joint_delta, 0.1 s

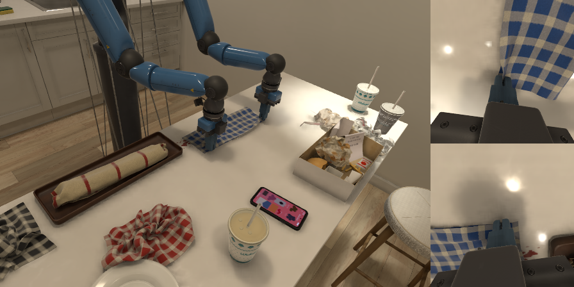R joints -17 24 74 0 -98 17, 562 -69 943, 1 0 -100, -1 -100 0, 2. L joints 3 22 77 1 -99 -93, 572 242 943, 1 -1 -100, -100 0 -1, 3. Torso joints 809. Base. Camera 1043 -650 1560, -49 61 -63, 73 67 9

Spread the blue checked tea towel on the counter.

R502502491503504498501 L498503488499503502501 B500500500
